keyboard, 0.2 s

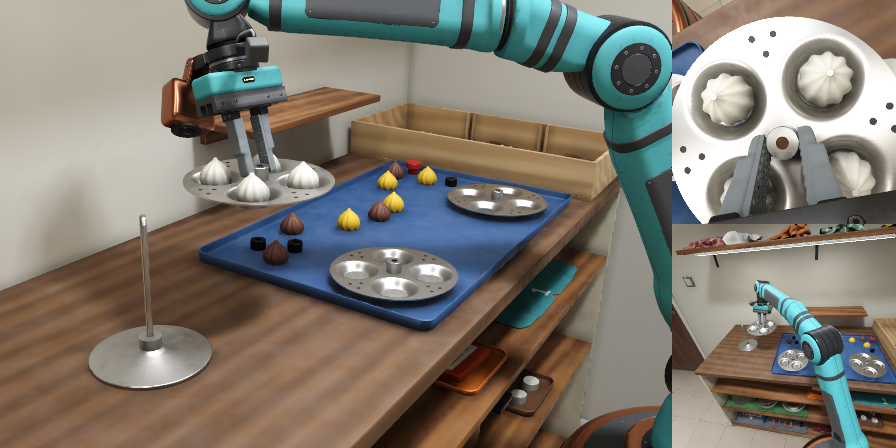R -94 274 932, 25 93 -26, -74 1 -68, 23. Camera 492, 1 35 94, 100 -3 0

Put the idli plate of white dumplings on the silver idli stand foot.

> a33 r12 s31 e8 x10
